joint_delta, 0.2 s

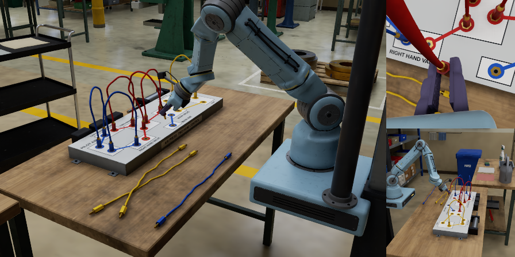R joints -36 44 -50 125 -46 -57 -111, 591 44 138, 62 28 -73, 42 -91 1, 12. Torso joints 570. Base. Camera -180 1164 685, 46 -79 -42, -86 -50 1

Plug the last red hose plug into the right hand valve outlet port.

R444529520516696489444488 T499 B500500500
